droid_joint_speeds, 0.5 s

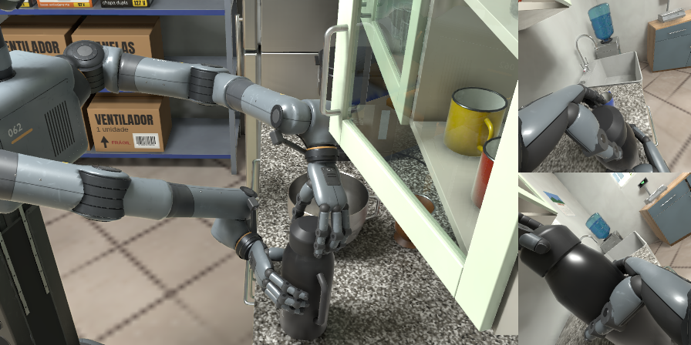R joints 84 -1 -106 48 -159 88 24, 702 39 139, 97 15 -16, 15 -99 1, 96, tips 17 -11 122, 29 108 121, 6 104 126, -18 106 121. L joints 72 37 -49 69 90 -66 3, 702 33 267, -21 -23 -95, -75 67 0, 83, tips 17 1 124, 29 -102 125, 6 -95 124, -17 -95 121. Torso joints 760. Camera 912 -745 963, -31 76 -57, 93 37 -1

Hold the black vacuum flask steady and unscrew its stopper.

[0.00, 0.00, 0.00, 0.00, 0.00, 0.00, 0.00, 0.11, 0.000, 0.000, 0.000, 0.000, 0.000, 0.000, 0.000, 0.000, 0.000, 0.000, 0.000, 0.000, -0.06, 0.11, -0.07, 0.26, -0.25, 0.14, 0.51, 0.40, 0.005, -0.082, -0.010, -0.005, 0.047, 0.006, 0.000, 0.023, -0.002, 0.001, 0.002, 0.000, 0.000]
